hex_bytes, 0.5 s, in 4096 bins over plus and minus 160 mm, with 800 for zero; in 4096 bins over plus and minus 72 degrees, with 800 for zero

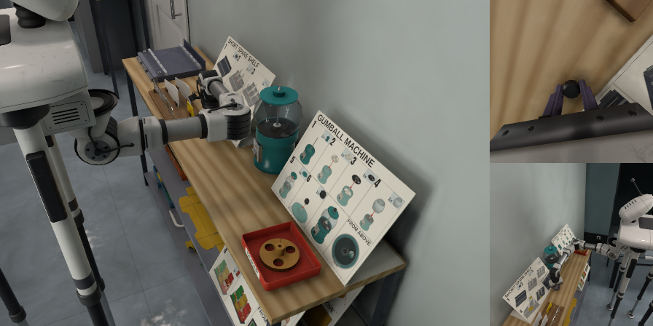R -120 886 1358, 1 100 -1, 36 0 93, 31. Camera 909, 0 60 80, 100 0 0

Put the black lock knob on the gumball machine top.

75C7EA3EC7FC80B678FFF
